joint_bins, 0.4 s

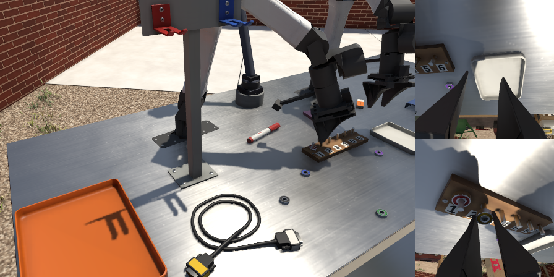R joints 42 14 108 35 90 1, 342 -47 842, 30 27 -92, -66 76 1, 21. L joints 23 5 107 52 90 -1, 354 178 884, 25 -11 -96, 41 91 0, 42. Camera 766 -709 1276, -70 49 -52, 57 82 0

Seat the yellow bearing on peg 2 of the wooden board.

128 159 84 174 129 128 37 128 128 128 128 128 128 143
